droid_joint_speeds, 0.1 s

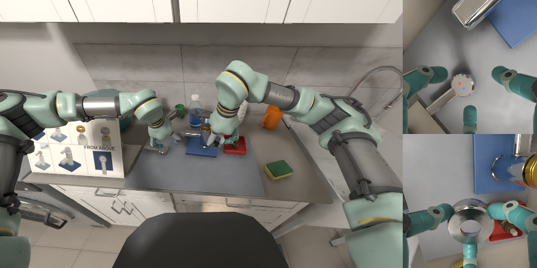R joints 91 26 -72 115 -139 127 -98, 463 -67 175, 21 8 -98, 75 -65 11, 47, tips 0 -31 145, 27 16 146, -28 17 146. L joints 100 37 -101 112 -130 89 -58, 535 140 107, 34 -5 -94, -33 -94 -7, 59, tips 0 37 147, 32 -19 146, -32 -18 147. Torso joints 347. Base. Head -1 42. Camera 109 -1 528, 74 -1 -67, -2 -100 0

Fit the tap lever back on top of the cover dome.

[0.30, -0.49, -0.30, -1.44, 0.22, 0.07, -0.90, 0.77, 0.000, 0.000, 0.000, -0.007, 0.011, -0.009, 0.000, 0.000, 0.000, -0.11, 0.18, -0.02, 0.14, -0.19, 0.00, 0.36, 0.59, 0.000, 0.000, 0.000, 0.000, 0.000, 0.000, 0.000, 0.000, 0.000, 0.009, 0.000, 0.000, 0.00, 0.00, 0.00]
